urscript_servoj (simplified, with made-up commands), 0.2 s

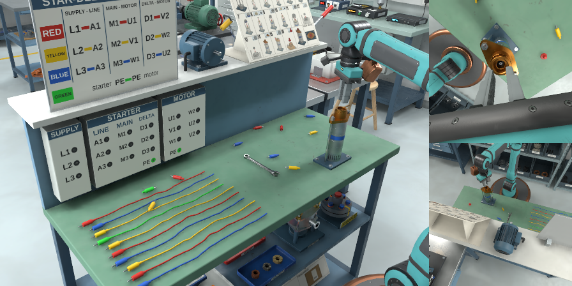R joints 10 -14 97 0 97 107, 498 -76 256, 0 1 -100, 89 -46 0, 20. Base. Camera -304 1097 811, 70 -53 -48, -60 -80 2
servoj([0.1767, -0.2383, 1.6861, 0.0080, 1.6931, 1.8699])
rq_move(210)
set_base([0.000, 0.000, 0.0000])

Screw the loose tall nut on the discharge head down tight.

servoj([0.2541, -0.2231, 1.6857, -0.0031, 1.6752, 1.6079])
set_base([0.000, 0.000, 0.0001])
